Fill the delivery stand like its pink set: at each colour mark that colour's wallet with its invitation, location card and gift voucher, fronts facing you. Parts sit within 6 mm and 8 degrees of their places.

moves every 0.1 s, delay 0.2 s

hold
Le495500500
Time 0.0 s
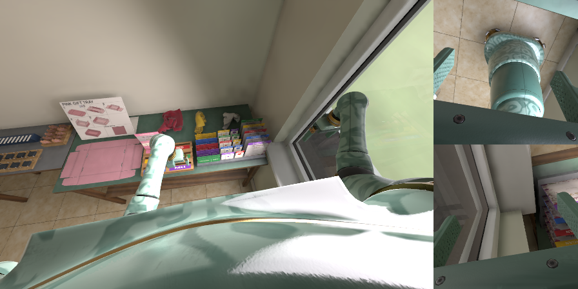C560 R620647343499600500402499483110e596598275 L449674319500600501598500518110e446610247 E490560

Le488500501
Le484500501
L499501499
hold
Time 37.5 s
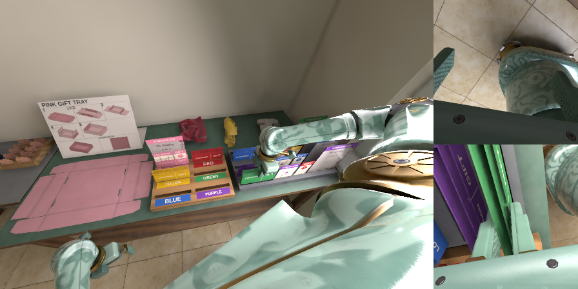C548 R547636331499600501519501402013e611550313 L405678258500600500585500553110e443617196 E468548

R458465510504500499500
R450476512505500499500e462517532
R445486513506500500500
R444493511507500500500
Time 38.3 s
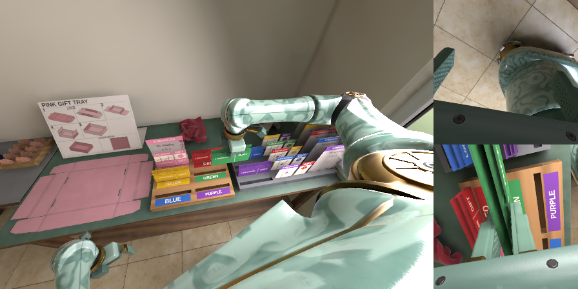C548 R515613338500599513519513403013e585557331 L405678258500600500585500553110e443617196 E468548

R472542502504500500500
R485540501
R494532500
R499522500
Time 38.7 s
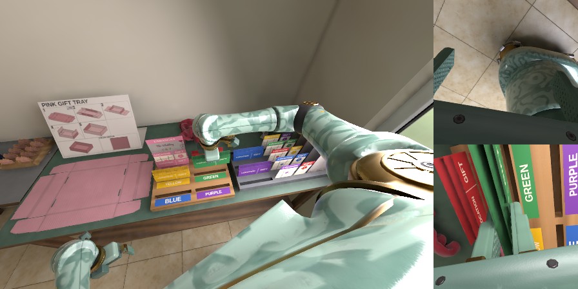C548 R494626340501598521518520404013e566567333 L406678258500600500585500553110e443617196 E468548

R501512500
hold
hold
hold
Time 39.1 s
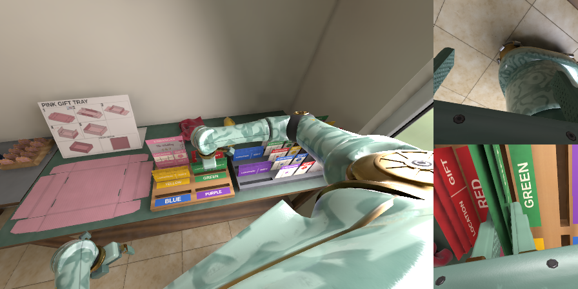C548 R493636340501598521518521404013e564573331 L406678258500600500585500553110e443617196 E468548

R500505499
R500510499
R500510499
R500507499
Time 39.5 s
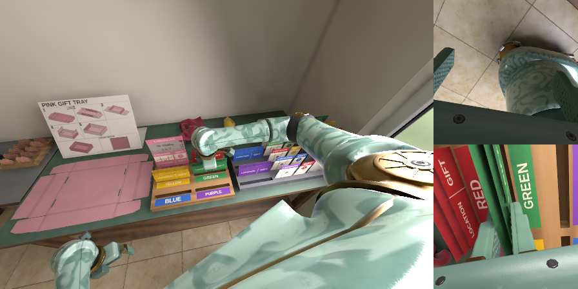C548 R493637340501598521518521404013e564573331 L406678258500600500585500553110e443617196 E468548

R500505498
R500503498
R499503500497500499500
R497505502493500499500
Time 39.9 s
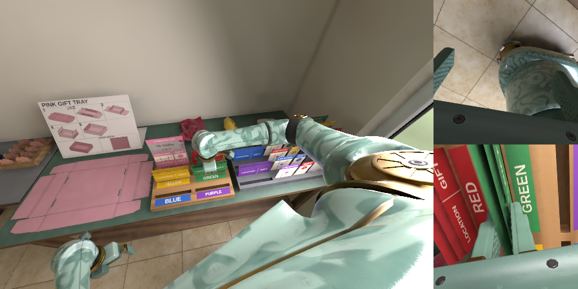C548 R493640339501598521518521404013e564575330 L405678258500600500585500553110e443617196 E468548

R498507504490500501500
R500508506490500502500
R502509506491499501500
R501509505492499501500
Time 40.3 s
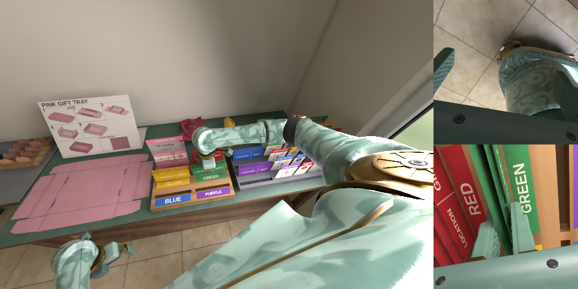C548 R492642341501599511518510402013e563575330 L406678258500600500585500553110e443617196 E468548

R501507503494500501500
R501505502
R500503501499500500500
R500501500
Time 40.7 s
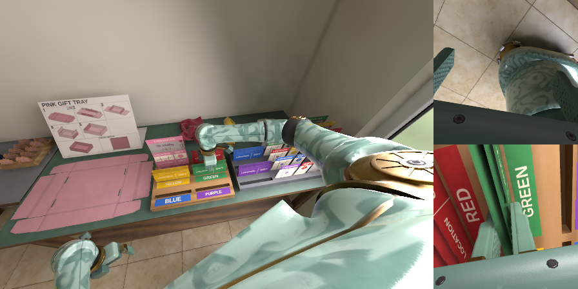C548 R492646343499600500519500402013e563576330 L406678258500600500585500553110e443617196 E468548

hold
hold
R500500500500500500514
hold
hold
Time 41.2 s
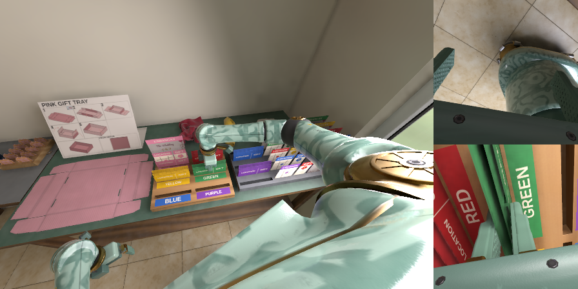C548 R492646343499600499519500402013e563576330 L406678258500600500585500553110e443617196 E468548

hold
R501494499
R501482499
R500473500
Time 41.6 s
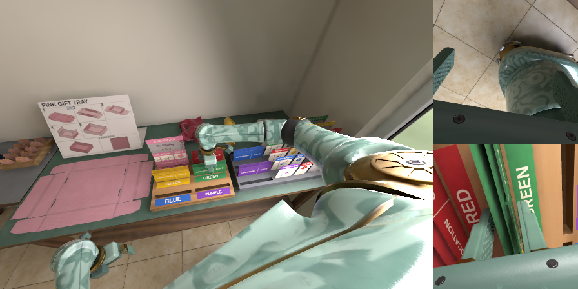C548 R492646343499600499519499402027e563576330 L406678258500600500585500553110e443617196 E468548

R500471500
R508476503
R520481509
R533488515
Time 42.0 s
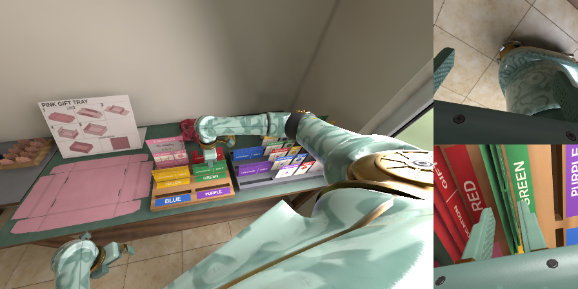C548 R492635343499600500519500402027e564572332 L406678258500600500585500553110e443617196 E468548

R544493518
R550496521
R551497522
R551499522501501500500
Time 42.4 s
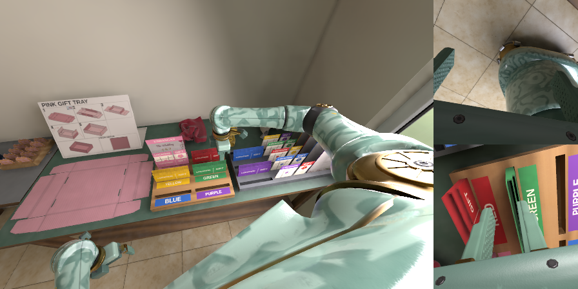C548 R508630350499600500519500402027e576566331 L405678258500600500585500553110e443617196 E468548

R551500522
R547501521
R542503519
R532505514
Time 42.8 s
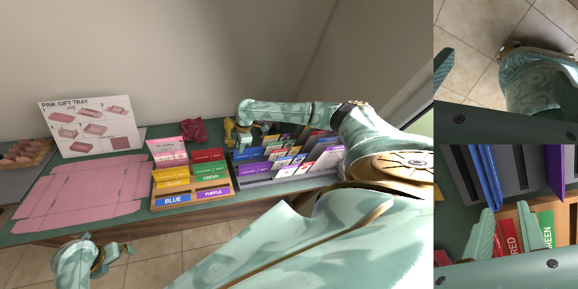C548 R529630359499600501518501402027e591561326 L405678258500600500585500553110e443617196 E468548

R520507508
R509507504
hold
R500501500
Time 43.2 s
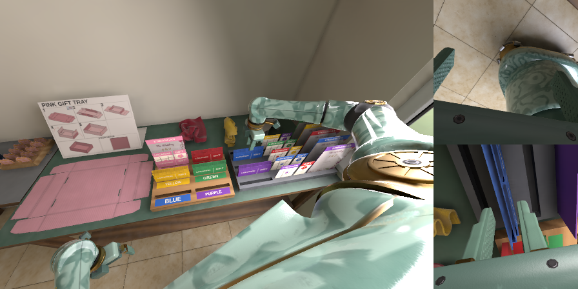C548 R541632364499600500518500402027e598558323 L405678258500600500585500553110e443617196 E468548

R500500499
hold
hold
R500507500
R499515500
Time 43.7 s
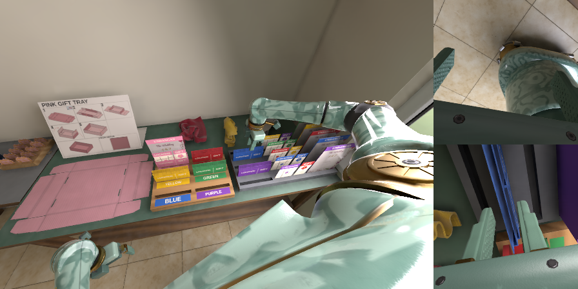C548 R541633365499600501518501402027e598558323 L405678258500600500585500553110e443617196 E468548

R500523500
R500526500
R500523500
R500518500
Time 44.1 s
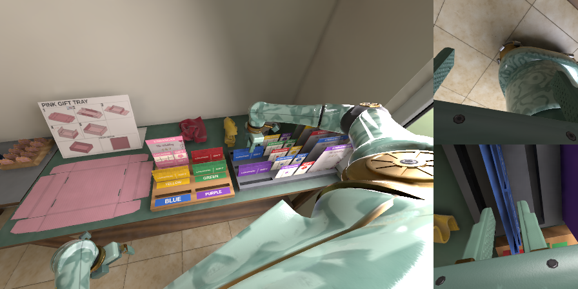C548 R541638365499600500518500402027e597561323 L406678258500600500585500553110e443617196 E468548

R500511500
R500506500
hold
hold
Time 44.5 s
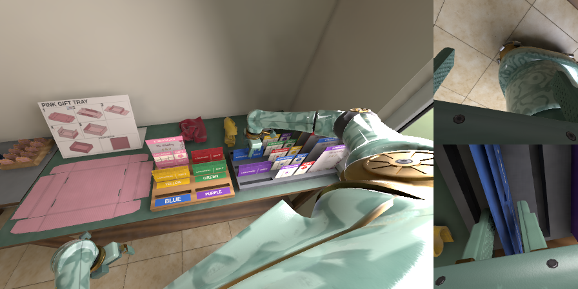C548 R541646365499600500518500402027e595564323 L405678258500600500585500553110e443617196 E468548

R500500499500499500497
hold
hold
R500500500500500500497
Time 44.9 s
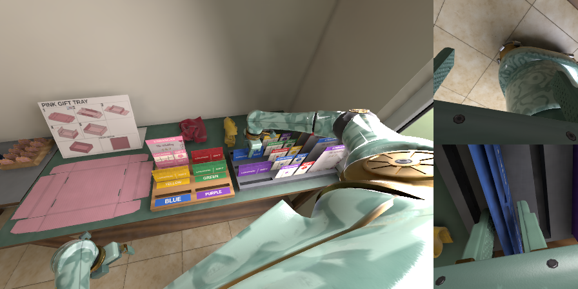C548 R541647365499600500519500402024e594565323 L405678258500600500585500553110e443617196 E468548

hold
R500500500500500500497
hold
R500500500500500500497
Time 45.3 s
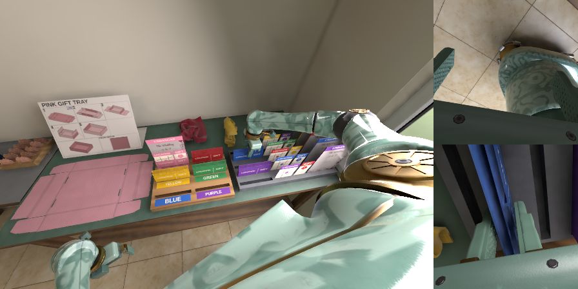C548 R541647365499600500519500402018e594565323 L405678258500600500585500553110e443617196 E468548

hold
R500500499500500500497
hold
R500500500500500500497
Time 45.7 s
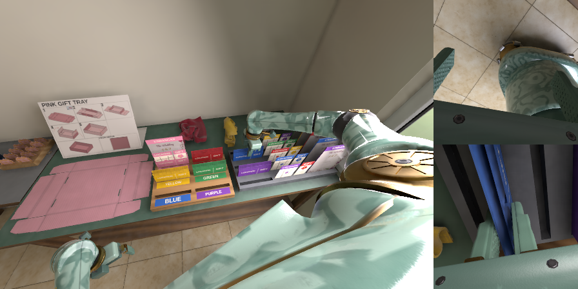C548 R541647365499600500519500402013e594565323 L405678258500600500585500553110e443617196 E468548

hold
R500500500
R500498500
R500488499
R500475499
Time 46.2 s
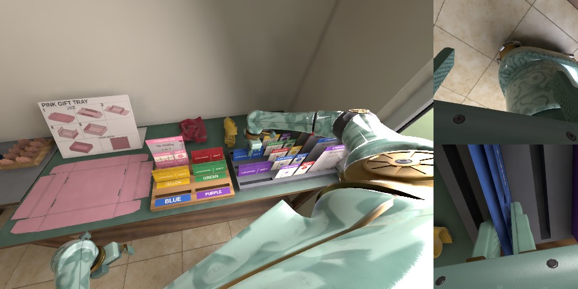C548 R541646365499600500519500402013e594565323 L405678258500600500585500553110e443617196 E468548

R499462498
R494453496
R486453491
R476458485
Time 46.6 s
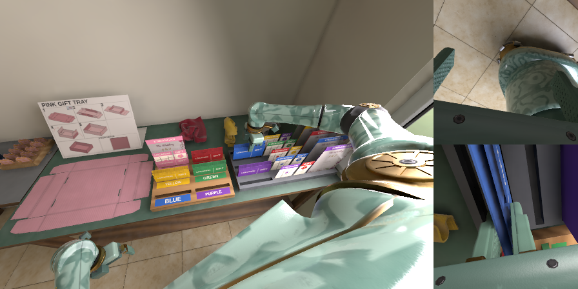C548 R540634364499600501519501402013e597560323 L405678258500600500585500553110e443617196 E468548

R466468479
R459477475
R456487473
R455493472
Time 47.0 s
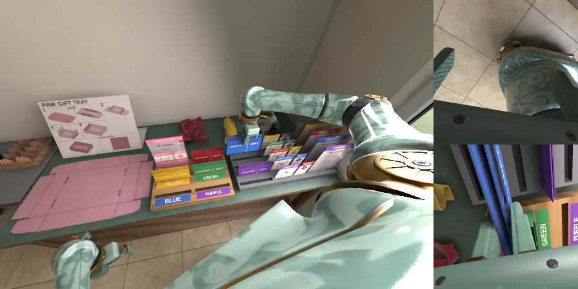C548 R529618358499600501519501402013e596556325 L405678258500600500585500553110e443617196 E468548

R455498472
R454501472500500500500
R454504472502500500500
R454506472503500500500
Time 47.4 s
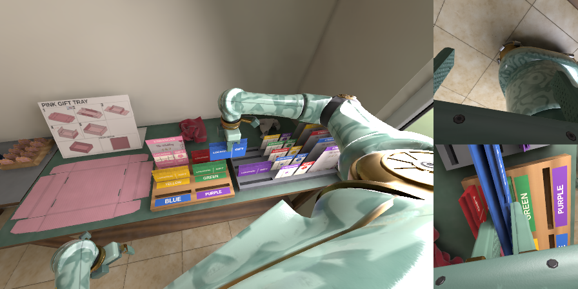C548 R510615346500600501519501402013e584559331 L405678258500600500585500553110e443617196 E468548

R455506473504500500500
R455507473505500500500
R455509474506500500500
R455510474507500500500
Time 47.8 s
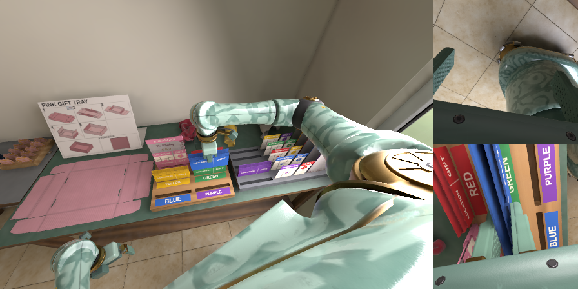C548 R491618334500600506519505402013e566563335 L405678258500600500585500553110e443617196 E468548

R456511474507500500500
R456512474506500501500
R457515475505500501500
R460518476505500500500
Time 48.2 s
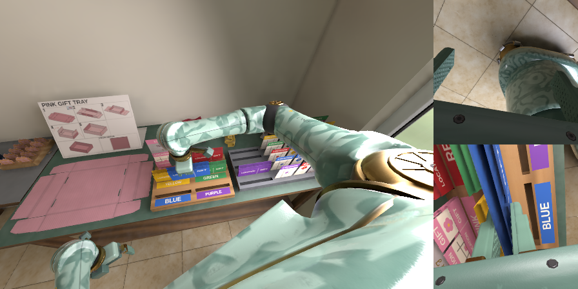C548 R474622324501599514518514403013e544566335 L406678258500600500585500553110e443617196 E468548

R466521479504500500500
R474523484
R486521491
R495516497
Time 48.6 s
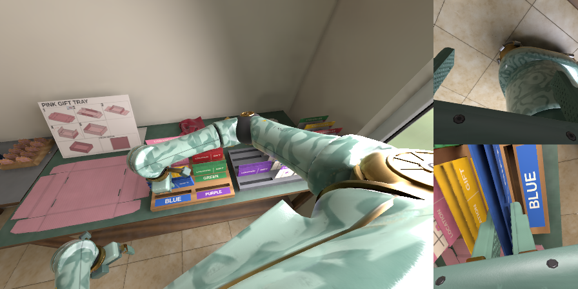C548 R456630314501598521518521404013e525570328 L406678258500600500585500553110e443617196 E468548

R500509499
hold
hold
hold
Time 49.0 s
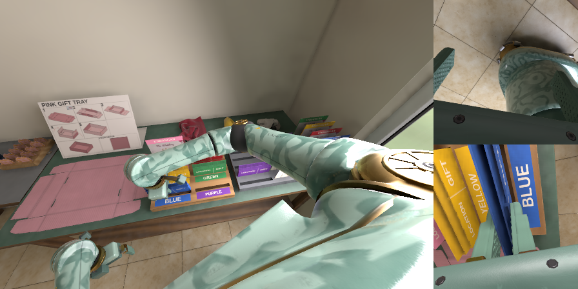C548 R453635312501598521518521404013e521575324 L406678258500600500585500553110e443617196 E468548

R500506501
R499511501
R500511500
R500506499
R500503498
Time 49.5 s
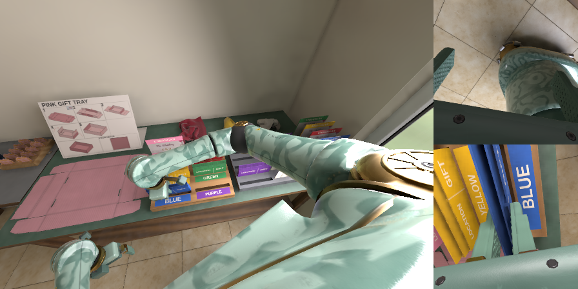C548 R453638312501598521518521404013e521576323 L406678258500600500585500553110e443617196 E468548

R500503497
R499504499497500500500
R498505503493500499500
R499507505490500500500
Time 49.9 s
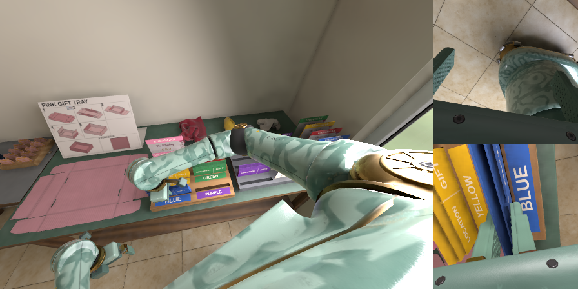C548 R453640312501598521518521404013e521577323 L406678258500600500585500553110e443617196 E468548

R500509506490500501500
R501509506490500502500
R502509505492500501500
R501507503495500501500
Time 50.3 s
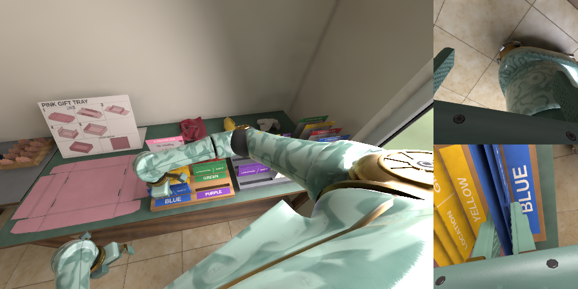C548 R452643313501600509518509402013e523579322 L406678258500600500585500553110e443617196 E468548

R500505502497500501500
R500503501
hold
hold
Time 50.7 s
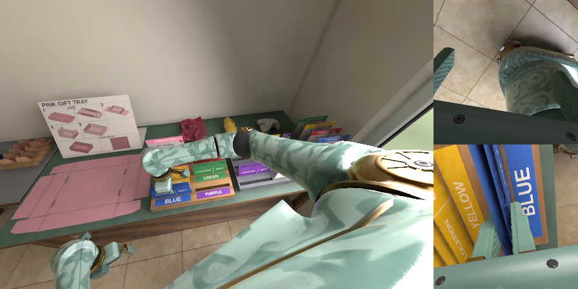C548 R453646315499600500518500402013e525580322 L406678258500600500585500553110e443617196 E468548

hold
R501500500500500499514
hold
R500500499500500500500
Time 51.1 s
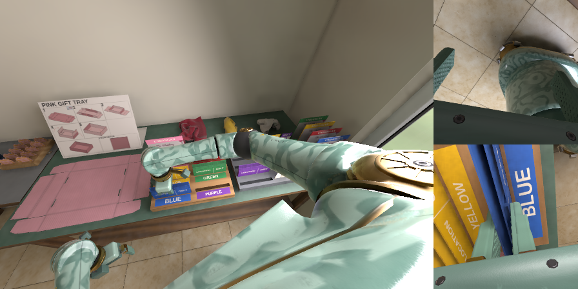C548 R453646315499600499518500402014e525580322 L406678258500600500585500553110e443617196 E468548

hold
R500494500
R500482500
R500474500
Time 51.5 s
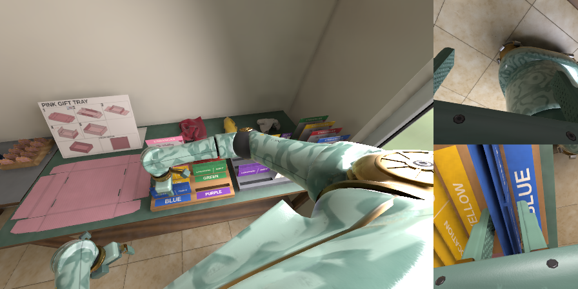C548 R453646315500600499518499402027e525580322 L406678258500600500585500553110e443617196 E468548

R501471499
R507475501
R518483505
R531490509
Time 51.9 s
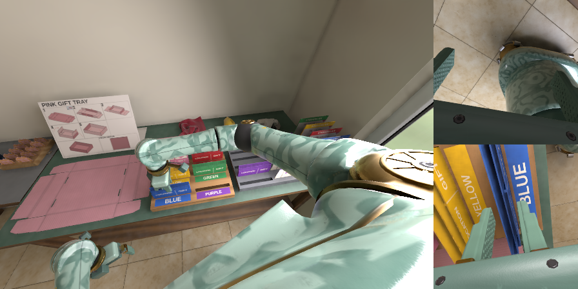C548 R453635315499600499518500402027e525576325 L406678258500600500585500553110e443617196 E468548

R543494512
R550496513
R552497514e552498508
R553498515
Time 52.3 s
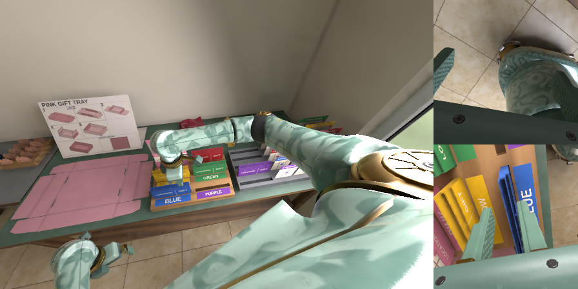C548 R467631319499600500518500402027e537572331 L406678258500600500585500553110e443617196 E468548

R552499515
R553500515
R553500514
R553500515
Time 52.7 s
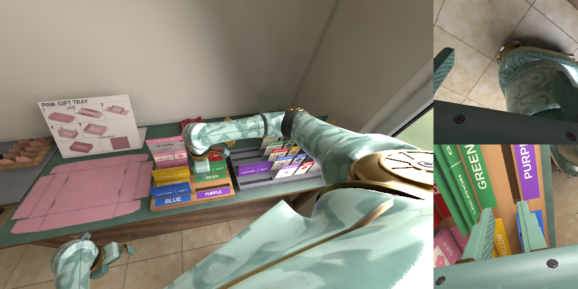C548 R489630325499600500518500402027e559570333 L406677258500600500585500553110e443617196 E468548

R552500515
R551500515
R552500515
R552501515501500500500
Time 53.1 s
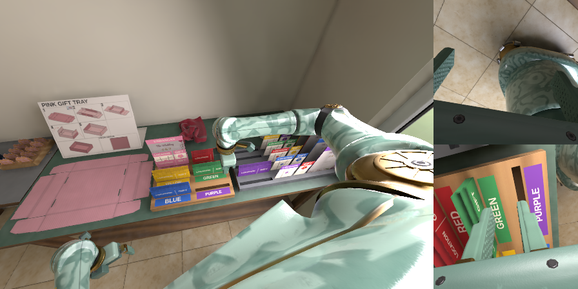C548 R511630332499600500518500402027e581565330 L405677258500600500585500553110e443617196 E468548

R552501515
R548502513
R542503512
R532505509
